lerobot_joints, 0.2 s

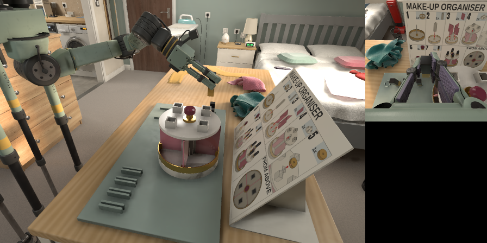R joints -63 92 69 120 125 76 -58, 828 34 236, 83 1 -56, 1 -100 0, 19. Torso joints 619. Base. Camera 860 -587 458, -17 84 -52, 98 21 1
{"j1.pos": -63.3, "j2.pos": 91.7, "j3.pos": 69.3, "j4.pos": 119.8, "j5.pos": 125.2, "j6.pos": 75.8, "j7.pos": -57.7, "grip.pos": 15, "t1.pos": 619.3, "forward.pos": 0.0, "left.pos": 0.0, "turn_left.pos": 0.0}

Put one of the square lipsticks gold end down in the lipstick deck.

{"j1.pos": -56.6, "j2.pos": 94.5, "j3.pos": 69.1, "j4.pos": 119.3, "j5.pos": 125.7, "j6.pos": 80.0, "j7.pos": -63.0, "grip.pos": 0, "t1.pos": 619.3, "forward.pos": 0.0, "left.pos": 0.0, "turn_left.pos": 0.0}
